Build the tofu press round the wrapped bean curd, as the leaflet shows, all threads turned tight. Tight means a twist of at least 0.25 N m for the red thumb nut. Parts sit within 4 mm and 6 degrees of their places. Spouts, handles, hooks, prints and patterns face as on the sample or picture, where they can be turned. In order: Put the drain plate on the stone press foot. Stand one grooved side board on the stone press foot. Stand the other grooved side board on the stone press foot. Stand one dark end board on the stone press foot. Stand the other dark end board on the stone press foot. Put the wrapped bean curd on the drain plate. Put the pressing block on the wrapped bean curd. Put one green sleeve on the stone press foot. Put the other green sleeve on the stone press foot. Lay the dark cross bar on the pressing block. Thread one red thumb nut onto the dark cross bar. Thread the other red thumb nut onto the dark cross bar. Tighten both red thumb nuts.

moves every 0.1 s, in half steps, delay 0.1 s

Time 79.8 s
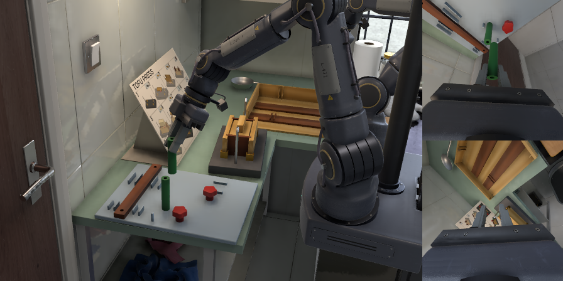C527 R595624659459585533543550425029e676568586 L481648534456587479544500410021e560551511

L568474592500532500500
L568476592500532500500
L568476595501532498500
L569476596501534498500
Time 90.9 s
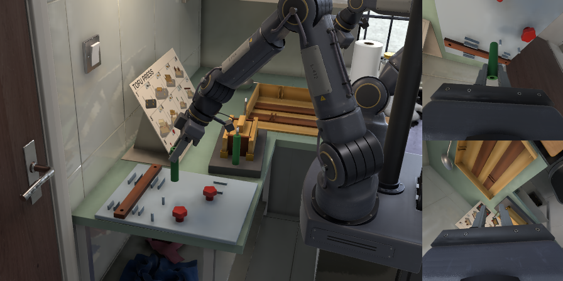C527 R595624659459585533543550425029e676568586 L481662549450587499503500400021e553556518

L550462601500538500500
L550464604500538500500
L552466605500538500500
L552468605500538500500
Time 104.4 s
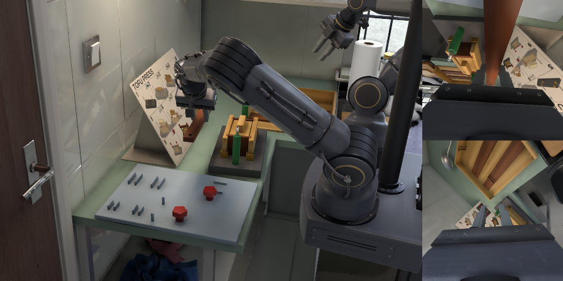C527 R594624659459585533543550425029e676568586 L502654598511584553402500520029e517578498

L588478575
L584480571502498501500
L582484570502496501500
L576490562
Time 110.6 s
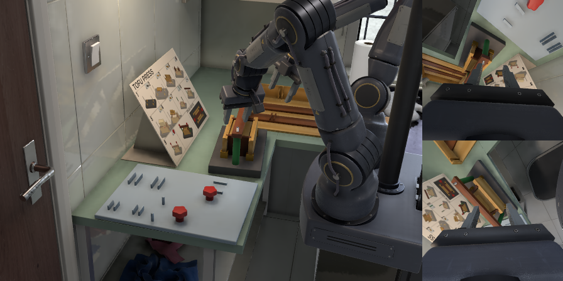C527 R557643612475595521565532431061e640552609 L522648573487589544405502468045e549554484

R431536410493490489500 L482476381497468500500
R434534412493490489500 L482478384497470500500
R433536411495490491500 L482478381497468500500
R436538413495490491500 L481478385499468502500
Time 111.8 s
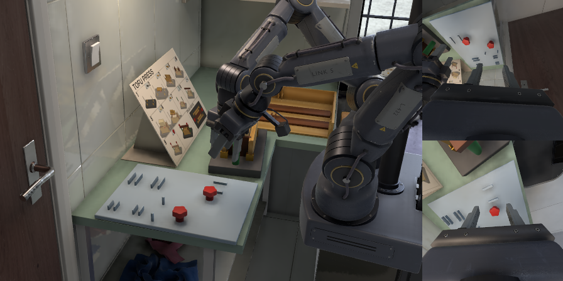C527 R514670559495600505583507444061e561573607 L509634500459587527447501415045e602556458

R467562458494492495500 L489482414502476504500
R483548476494494498500 L493488444500484503500
R493532489 L497490465500490503500
R500514497 L500494484
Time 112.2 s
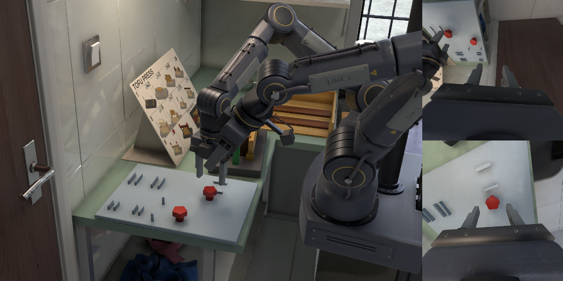C527 R506683549500600501586501449061e550585601 L506631483453586522461502408045e608558459

R502504501500500500500
hold
hold
hold
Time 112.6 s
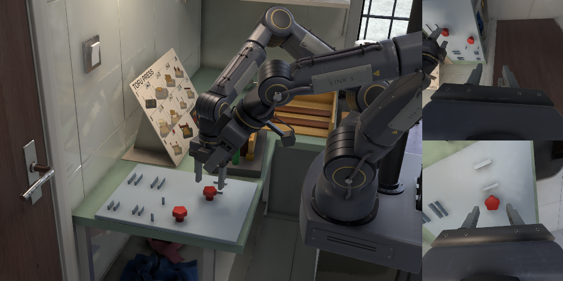C527 R506685549500600500586500449061e549586600 L506630480452585521463502407045e609558460

L503498500
R503498502
R503498505e500504510
hold
hold
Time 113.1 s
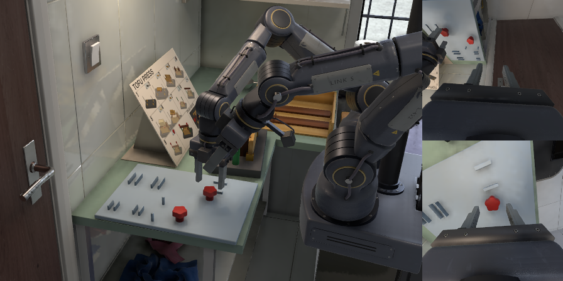C527 R506685549500600500586500449061e549586601 L506630480452585521463502407045e609558460

hold
R502504501
R502512501
R503524502
R503530502
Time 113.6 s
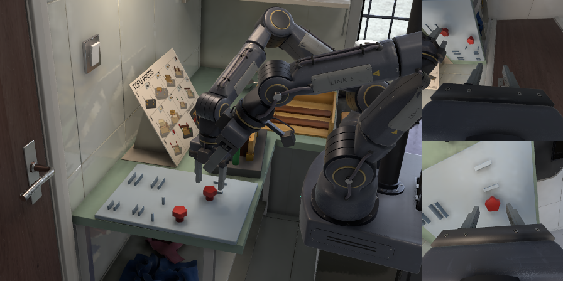C527 R506687549500600500586500449061e548588601 L506630480452585521463502407045e609558460

R503528502
R503518502500500500471
R503510502
hold
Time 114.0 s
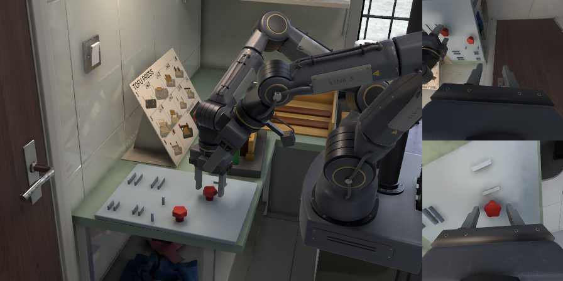C527 R506692549500600501586500449061e547590600 L506630480452585521463502407045e609558460

hold
hold
hold
hold
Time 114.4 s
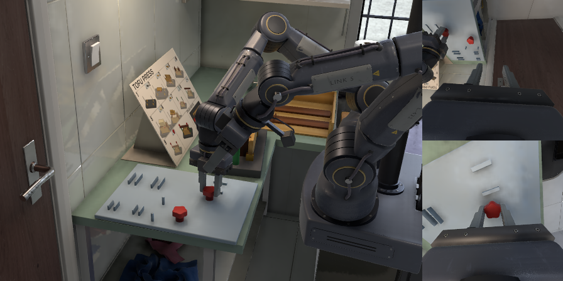C527 R506692549500600501586500449035e546590600 L506630480452585521463502407045e609558460

hold
R502488501 L499506507501496498515
R502472501499498502500 L497514513502490494500
R503448502499492502500 L493528522507482488500
R505430507500484500500 L491538531510474485500
R508410516501472498500 L486546537509468482500
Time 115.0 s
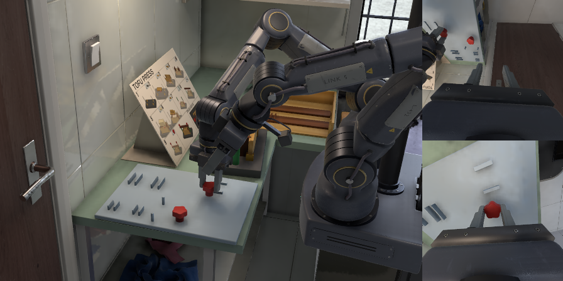C527 R506687550499600500587501451035e548587602 L505633483455587520469505405045e605556461

R511402534501464498500 L486548540509466482500
R516404554500460500500 L485548542511466480500
R523418571500462500500e552468567 L485546539509466482500
R527430585500460500500 L485548539508466481500
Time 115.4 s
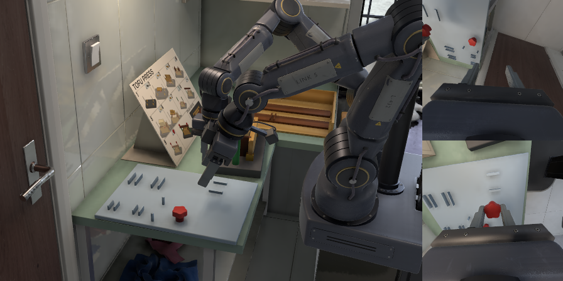C527 R509666558499600500597501477035e560577613 L501645492464592516497516401060e585551465

R528444594500460500500 L485548539506464482500
R530456598501460498500 L485548539506464482500
R530462603501460498500 L485548539505464484500
R531470606500460500500 L485548539504464482500
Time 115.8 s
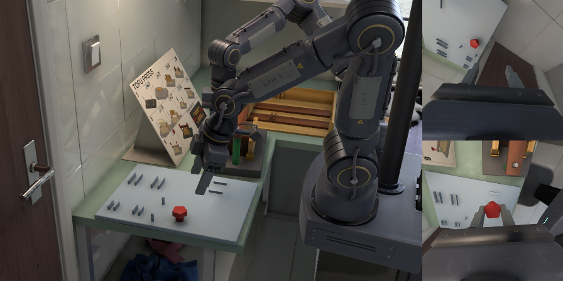C527 R514656575499600500600501502035e570573624 L497654499472595512521518404060e572552466

R531476609500460500500 L483548540502462484500
R532482607500460500500 L485548539502462484500
R531484609501460498500e566498545 L485548539502462484500
R532486607501460498500e563500540 L486546537501462486500
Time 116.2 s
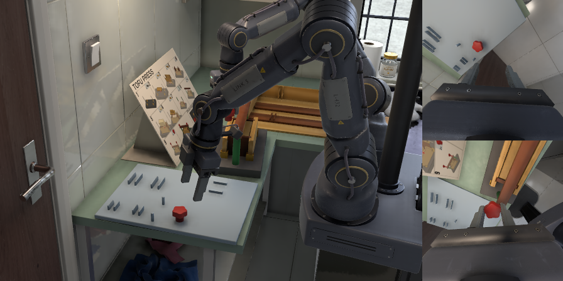C527 R520651597500600500595501530035e586570635 L494665507482598508548516413060e554555470

R533488610500458500500e565500534 L485548539500462484500
R532488607502458501500e563500527 L485548539498462486500
R531490609502460501500 L485548539498462486500
R530492608500460500500 L485544534497464488500
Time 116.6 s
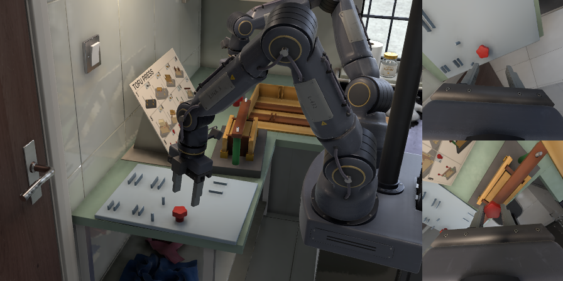C527 R527648620500600500583500556035e599570642 L490675515491600504571509430060e538560478

R532494607500460500500 L485542532497466488500
R532498602503462500500 L489532524496474492500
R528502591503464500500 L495520516498484496500
R521506570500472500500
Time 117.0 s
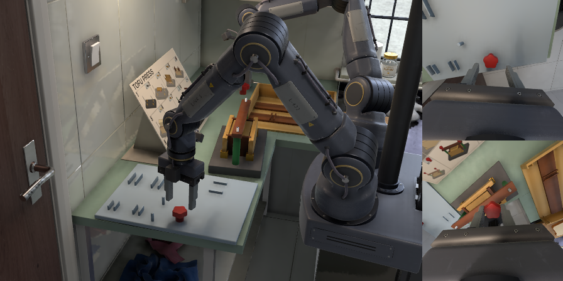C527 R533647642500600500564500577035e609571645 L487684522500600500586500448060e528567488

R516514548500480500500 L500502500500498500500
R508520522502488501500
R503522505
R501516498
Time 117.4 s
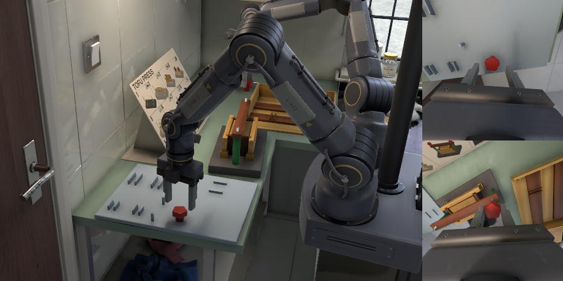C527 R536650653500600500551500586035e612573648 L487685523500600499587500451060e527568489

R501508498
R501502498500500500500
R501500498
hold
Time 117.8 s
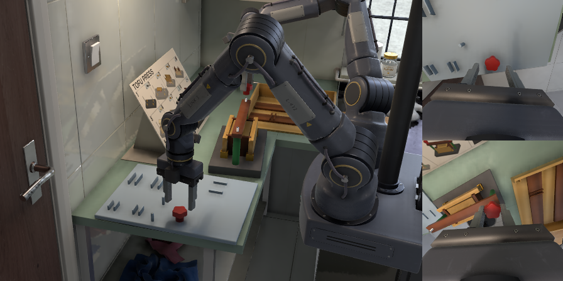C527 R536653653500600500551500586035e612574649 L487685523500600500587500451060e527568489

hold
hold
hold
R501498496
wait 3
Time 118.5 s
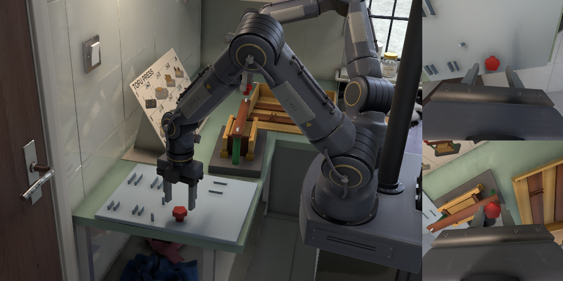C527 R536653653500600500551500586035e612574649 L487685523500600500587500451060e527568489

R502504497
R502512497
R502518497
R501520498
R501520498
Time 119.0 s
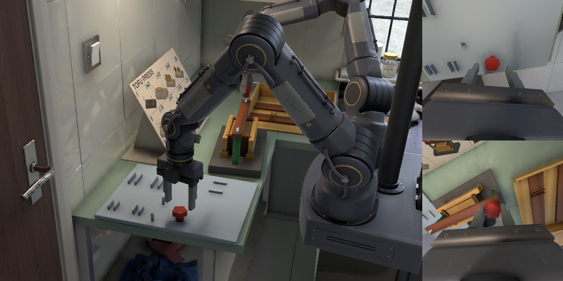C527 R536655652499600500551500586035e612574649 L487685523500600500587500451060e527568489

R502516497
R502508497
hold
hold
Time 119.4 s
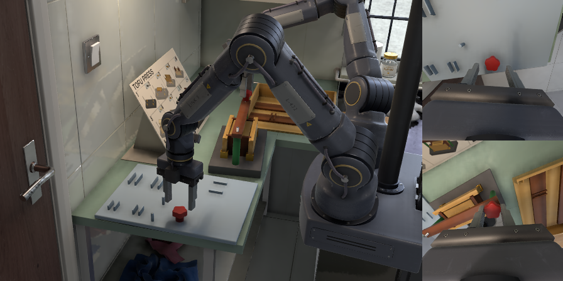C527 R536658653499600500551500586035e611575650 L487685523500600500587500451060e527568489

L501504498
L500512500
L500522500
L500530500
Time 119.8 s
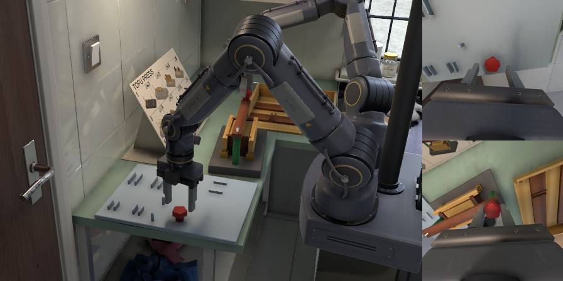C527 R536658653499600500551500586035e611575650 L487687523500600500587500451060e526568489

L501526498
L501518498500500500471
L501508498
L501504498
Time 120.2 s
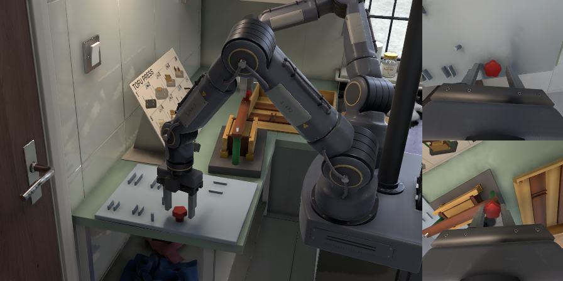C527 R536658653499600500551500586035e611575650 L487692523500600499587500451051e523571491

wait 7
L501500498
hold
hold
L501488498
L503474500
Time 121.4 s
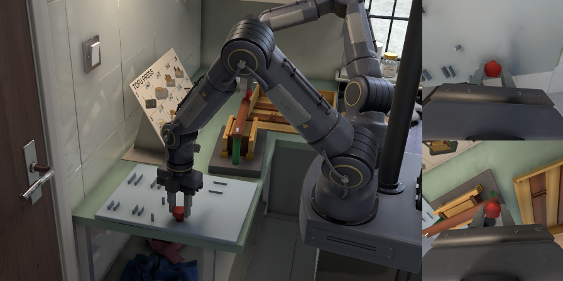C527 R536658653499600500551500586035e611575650 L487692523500600499587500451035e523571492

L502454504502498501500
L507438511502496501500
L521430532501494498500
L532430556500490497500e535472507
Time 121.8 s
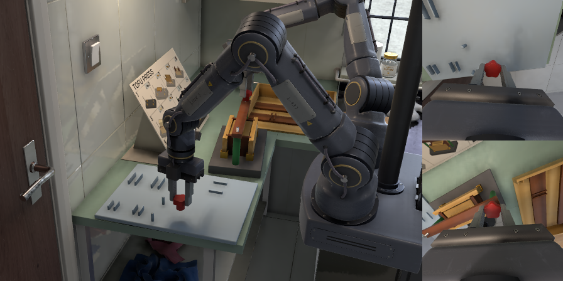C527 R536658653499600500551500586035e611575650 L488682525500600500588500453035e528567490

L543434575500490500500e532476518
L548440584500490500500
L552444589500488500500
L553448591500488500500
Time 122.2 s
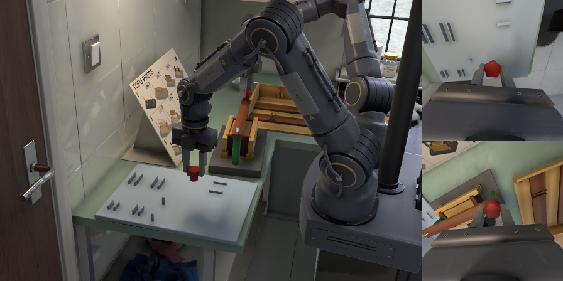C527 R536658653499600500551500586035e611575650 L497668541500600500591500459035e535561493

L555452592500488500500
L555456595500490500500
R501502496 L554458593500490500500
L554458593502488501500
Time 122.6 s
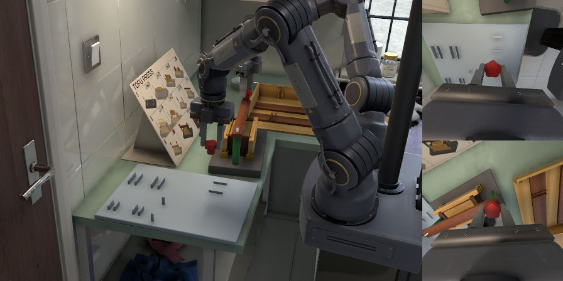C527 R536658653499600500551500586035e611575650 L508659560500600499594500467035e540558501

L553462591502488501500
L555464592501490498500e510506551
L552468589501490498500e508510555
L548474584500490500500e511510554
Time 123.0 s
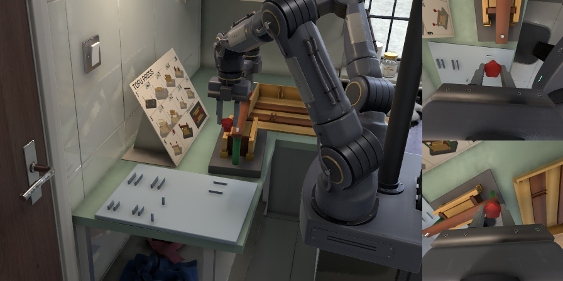C527 R536658653499600500551500586035e611575650 L519651580500600500597500475035e544558512

L537488563502492501500
L526502541
L514514518
L505520504500498500500
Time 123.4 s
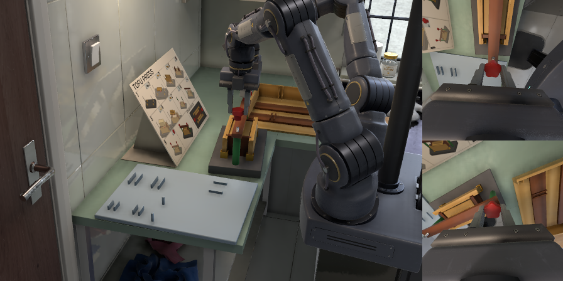C527 R536658653499600500551500586035e611575650 L526649592500600500598500479035e546560522

L500516497
L500510497
hold
hold
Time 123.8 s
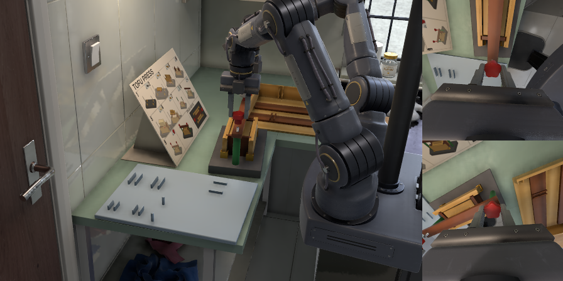C527 R536658653499600500551500586035e611575650 L526653593500600500598500480035e546561524

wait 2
L501506496
L501514496
L499520494
L501518496
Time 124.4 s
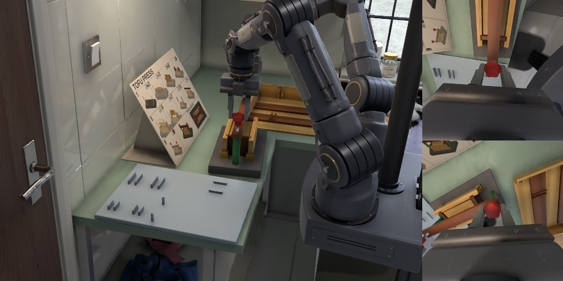C527 R536658653499600500551500586035e611575650 L526655592500600500598500480035e545562524

L500518497
L501516498
hold
hold
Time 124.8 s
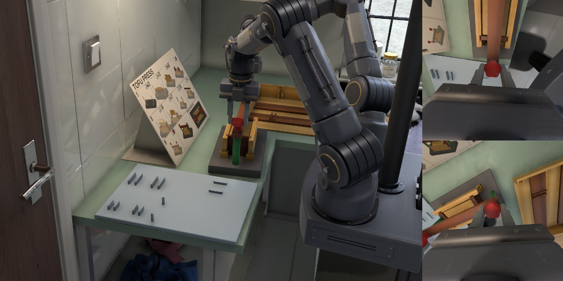C527 R536658653499600500551500586035e611575650 L526658592500600500598500480035e545563525

R501502496500528500500e496504502 L501504496500532500500
R501502496498560499500 L501504496500564500500
R501502496498586499500 L501504496500590500500
R501502496500598500500 L501504496500602500500
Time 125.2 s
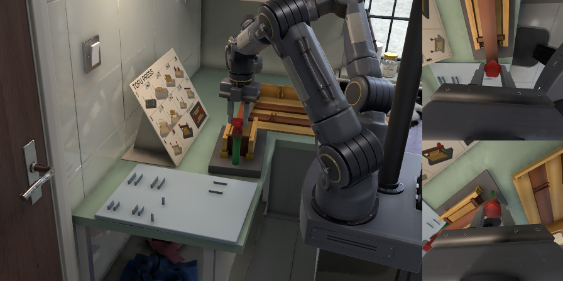C527 R536658653500600500567500574035e611575650 L526658592500600500591500460035e543563525

R501502496500604500500 L500504497498608499500e463518489
R501502496498606499500 L500504497498610499500
R499502494497606500500 L500504497498608499500
R499502494499608502500 L500504497498610499500
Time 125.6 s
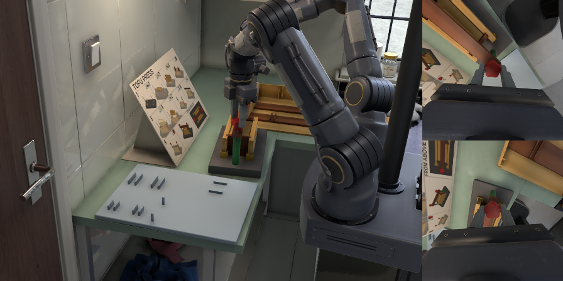C527 R536658653500600500600500502035e608570645 L526658592500600500531500405035e535567522

R499502494500608500500e492492488 L500502497498612499500
R499502494497608500500 L500502497498612499500
R498502496499608502500 L500502497498612499500e468526492
R498502496499608502500 L500502497498612499500
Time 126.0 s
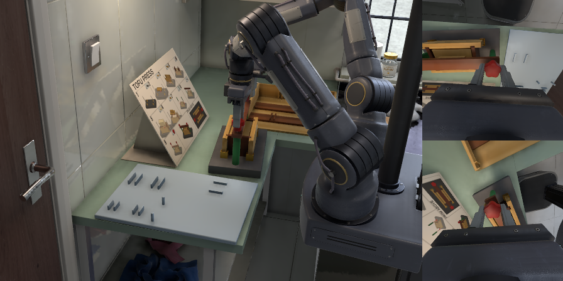C527 R536658653500600500580500440035e608569643 L526658592500600499463499407035e531569520

R498502496499606502500 L500502497500610500500
R498502496499608502500 L501502498500612500500
R497502498499606502500 L500502500500610500500e471526495
R497502498499606502500 L501502498500610500500
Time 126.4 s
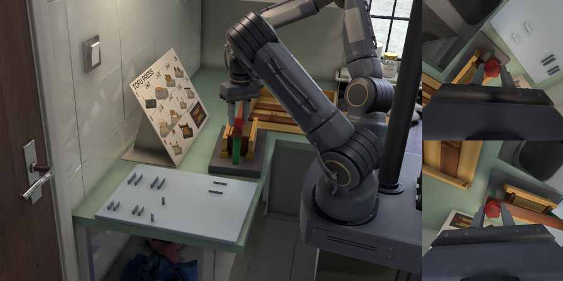C527 R537658653500600500506500400035e605565638 L526658592500600499404499471035e524575518

R497502498499606502500 L501502498500610500500
R497502498499610502500 L501502498500614500500
R497502498499608502500 L501502498500612500500e472532496
R496500499499608502500 L501502498500612500500
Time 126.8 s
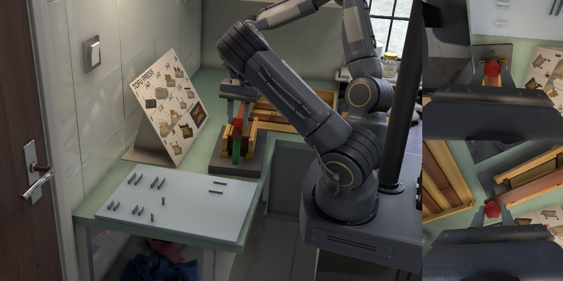C527 R537658652500600500444500417035e604564636 L526658592499600500407499538035e521578517

R496500499499606502500e495496493 L501502498500610500500
R497500500500608503500 L501502498500612500500
R497500500500608503500 L501502498498612499500
R497500500500606503500 L501502498498610499500e479532501
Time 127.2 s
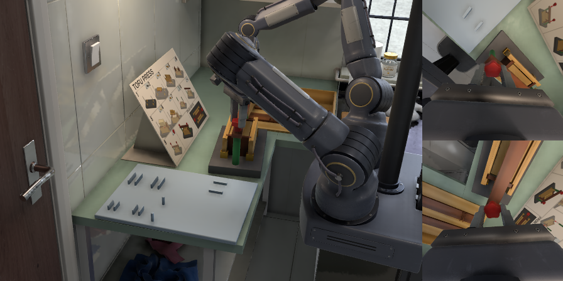C527 R536658652501600500402501479035e602562634 L526658592499600500462499592035e516584516

R498500499500606503500 L501502498500610500500
R500500500500606503500 L501502498500610500500
R500500500500610503500 L502502497497612500500e483532502
R500500500502610501500 L502502497497612500500
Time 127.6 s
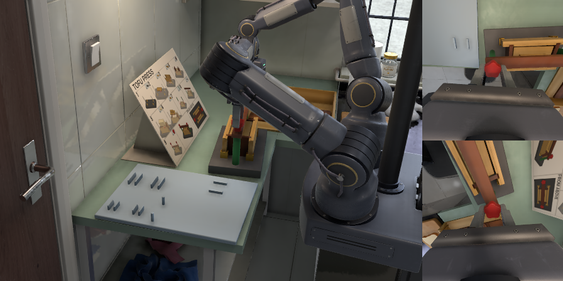C527 R536658652500600500414500552035e601561631 L526658592499600501538500593035e512589515

R500500500502606501500 L502502497500610500500
R501500498502606501500 L502502497500610500500e486530502
R501500498502596501500 L502502497497600500500
R501500498500578500500 L502500497497582500500
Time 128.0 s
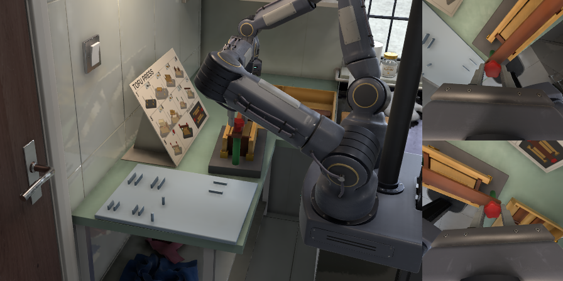C527 R536658652500600500474500597035e599560627 L526658592500600501592500539035e509595515

R501500498500546500500 L502500497500548500500
R501500498502518501500 L502500497500518500500
hold
hold
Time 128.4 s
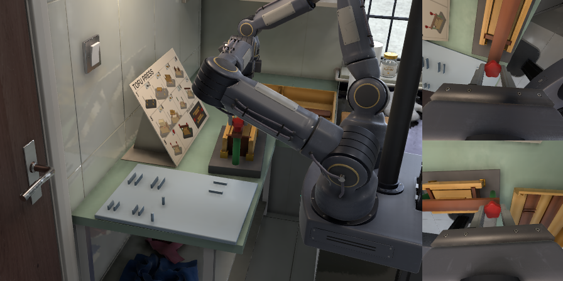C527 R536658653500600500511500599035e598559626 L526658592500600500600500501035e508597516

R501500498500500500512 L502502497500500500512
hold
hold
L500500497
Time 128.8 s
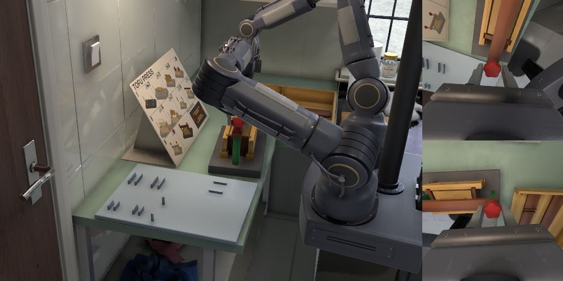C527 R536659653500600500512500599047e598559626 L526659592500600500600500501047e508598516

R501498498500494500500 L500498497500494500500
R502498497500468500500e504504511 L500496497500470500500e500498500
R502498497502438501500 L501498498500440500500
R501498498502414501500 L501498498500414500500
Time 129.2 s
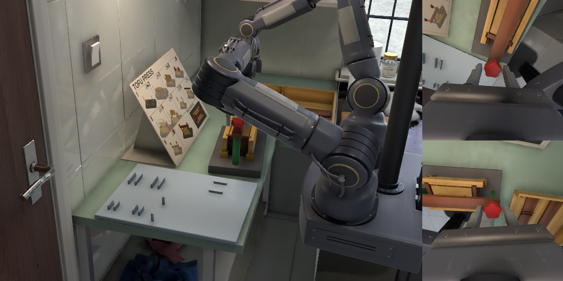C527 R536659652500600500496500600047e598559626 L526659592500600500599500515047e508597516

R500498497503400500500 L501498498500400500500e510480500
R501498498501392498500 L501498498502394501500
R501498498500388500500 L501500498500392500500
R501498498500390500500 L502500497500392500500e513476500
